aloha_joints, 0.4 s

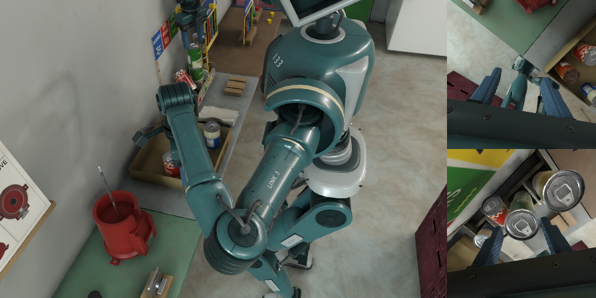R joints 84 61 -74 96 -92 100 -114, 474 -340 1006, 1 0 -100, -52 -86 -1, 59. L joints 90 80 -70 136 -76 104 -99, 293 297 1045, 1 0 -100, 40 -92 0, 61. Torso joints 394. Base. Camera 50 829 1692, 19 -68 -71, -97 -24 -3
[1.571, 1.401, -1.215, 2.379, -1.318, 1.812, -1.724, 0.56, 1.464, 1.064, -1.284, 1.677, -1.608, 1.754, -1.995, 0.54, 0.394, 0.000, 0.000, 0.000]

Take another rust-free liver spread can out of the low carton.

[1.578, 1.397, -1.210, 2.374, -1.310, 1.819, -1.722, 0.56, 1.504, 0.954, -1.284, 1.758, -1.569, 1.794, -1.596, 0.54, 0.390, 0.000, 0.000, 0.001]
